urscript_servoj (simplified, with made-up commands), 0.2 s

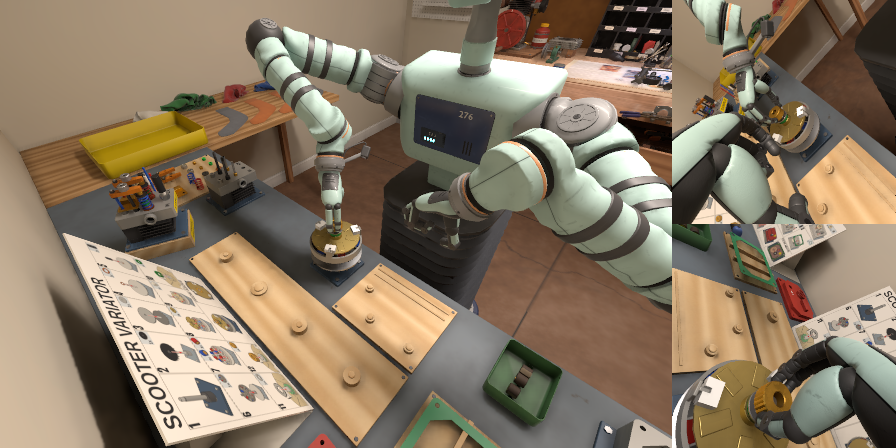R joints 113 65 -106 134 -139 50 -120, 416 -79 137, 0 0 -100, 78 63 0, 26, tips 13 20 104, 20 58 105, 5 59 105. L joints 60 57 -24 118 136 -104 11, 404 135 220, 0 0 -100, 0 100 0, 28, tips 13 -11 91, 13 -68 92, 5 -37 62. Torso joints 229. Base. Camera 770 292 580, -52 -54 -66, -70 71 -4
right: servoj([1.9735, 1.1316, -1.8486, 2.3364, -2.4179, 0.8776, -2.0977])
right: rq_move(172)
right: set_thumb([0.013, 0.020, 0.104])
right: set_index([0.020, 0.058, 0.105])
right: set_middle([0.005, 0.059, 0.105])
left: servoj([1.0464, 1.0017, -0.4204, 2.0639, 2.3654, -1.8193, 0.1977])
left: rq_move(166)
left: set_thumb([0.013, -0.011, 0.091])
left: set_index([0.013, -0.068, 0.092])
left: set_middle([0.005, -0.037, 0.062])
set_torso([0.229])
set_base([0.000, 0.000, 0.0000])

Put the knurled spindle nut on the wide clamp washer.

right: servoj([1.9728, 1.0512, -1.8135, 2.3689, -2.5672, 1.1842, -1.8277])
right: rq_move(218)
right: set_thumb([0.015, 0.041, 0.098])
right: set_index([0.018, 0.048, 0.102])
right: set_middle([0.005, 0.047, 0.101])
left: servoj([1.0456, 1.0021, -0.4197, 2.0628, 2.3662, -1.8196, 0.1963])
left: set_middle([0.005, -0.036, 0.062])
set_base([0.000, 0.000, 0.0002])
